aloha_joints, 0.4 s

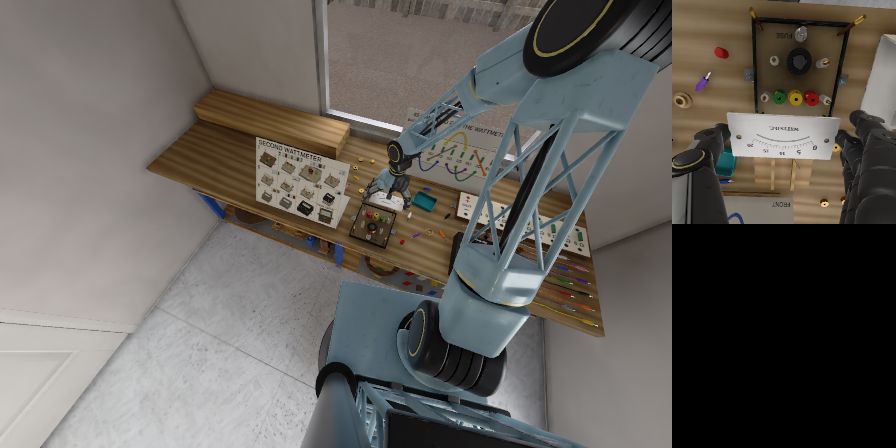R joints 8 36 24 121 -31 28 -40, 598 113 882, 1 0 -100, 19 98 0, 140, tips 0 -83 176, 30 94 176, 0 80 178, -30 95 176. Torso joints 529. Base. Camera 5 216 1663, 48 10 -87, 20 -98 0
[0.140, 0.634, 0.416, 2.115, -0.538, 0.487, -0.694, 0.92, 0.000, -0.083, 0.176, 0.030, 0.094, 0.176, 0.000, 0.080, 0.178, -0.030, 0.095, 0.176, 0.529, 0.000, 0.000, 0.000]

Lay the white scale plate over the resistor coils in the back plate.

[0.014, 0.673, 0.334, 2.180, -0.588, 0.376, -0.572, 0.82, 0.000, -0.078, 0.178, 0.030, 0.094, 0.176, 0.000, 0.071, 0.181, -0.030, 0.094, 0.177, 0.529, 0.000, 0.000, 0.000]
